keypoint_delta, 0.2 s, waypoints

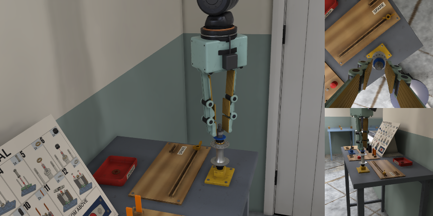R 128 447 970, 0 100 0, 91 0 41, 35. Camera 612, -2 37 93, 100 6 0

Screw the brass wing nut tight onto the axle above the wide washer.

R500500500500500500500500500
